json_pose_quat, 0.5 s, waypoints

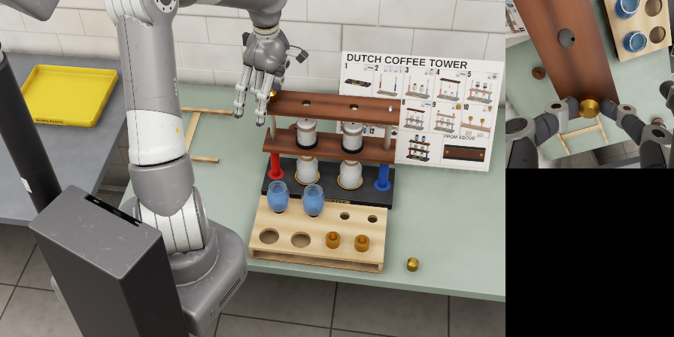R 583 133 326, 0 0 -100, -100 -1 0, 25, tips 0 -26 176, 30 94 176, 0 22 178, -30 95 177. Base. Camera -469 -606 1451, 53 42 -74, 55 -83 -7
{"arm": {"position": [0.583, 0.133, 0.326], "rotation": [0.002, 0.712, -0.702, 0.001], "gripper": 0.025, "thumb": [0.000, -0.026, 0.176], "index": [0.030, 0.094, 0.176], "middle": [0.000, 0.022, 0.178], "ring": [-0.030, 0.095, 0.177]}, "base": [0.000, 0.000, 0.000]}

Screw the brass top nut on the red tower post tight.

{"arm": {"rotation": [0.001, 0.954, -0.301, 0.000], "gripper": 0.037, "thumb": [0.000, -0.031, 0.176], "index": [0.030, 0.115, 0.165], "middle": [0.000, 0.028, 0.178], "ring": [-0.030, 0.113, 0.167]}}
